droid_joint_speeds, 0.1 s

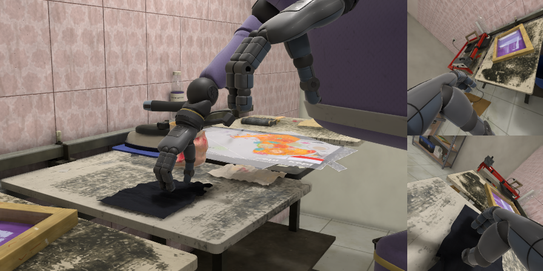R joints -15 62 -27 96 61 -16 -13, 311 -406 39, 2 1 -100, 90 43 2, 45, tips 17 13 106, 26 74 107, 7 74 107. L joints 44 10 -75 120 8 -111 78, 349 -10 252, 0 0 -100, -100 0 0, 83, tips 17 11 104, 26 -92 107, 7 -92 107. Torso joints 484. Camera 640 399 299, -43 -89 -19, -90 43 0

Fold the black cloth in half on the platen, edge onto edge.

[-0.33, -0.10, 0.32, 0.13, -0.37, -0.04, 0.29, 0.62, 0.011, 0.101, -0.020, 0.000, -0.080, -0.021, 0.000, -0.046, -0.009, 0.00, 0.00, 0.00, 0.00, 0.00, 0.00, 0.00, 0.00, 0.000, 0.000, 0.000, 0.000, 0.000, 0.000, 0.000, 0.000, 0.000, 0.000]
